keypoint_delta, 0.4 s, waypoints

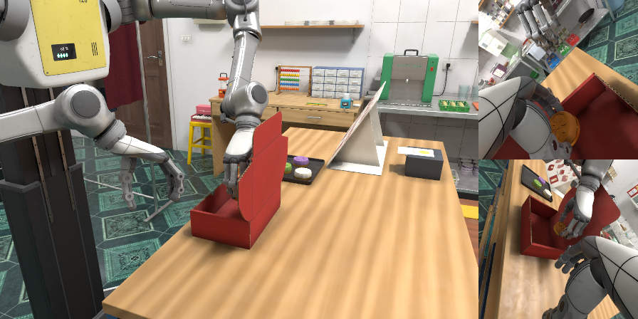R -189 348 698, 9 98 -15, 86 0 51, 71, tips 11 7 134, 25 95 136, 6 94 135, -11 95 131. L 1 395 843, 16 98 -6, 40 -1 91, 50, tips 13 -18 134, 25 -83 135, 6 -85 135, -12 -79 131. Base. Camera 1366, -1 35 94, 100 1 0

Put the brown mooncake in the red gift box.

R500500500496500497504500502t500501500i500500500m500500500r500500500 L506559499494500486506500513t498487498i499508499m500506499 B500500500
